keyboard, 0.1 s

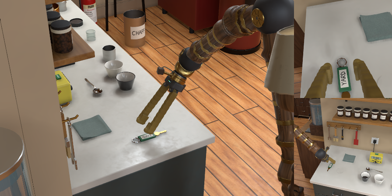R -25 1183 1588, -56 78 -26, -42 0 91, 52. Camera 2160, -1 55 83, 100 2 0

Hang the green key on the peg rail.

> a1 f2 s1
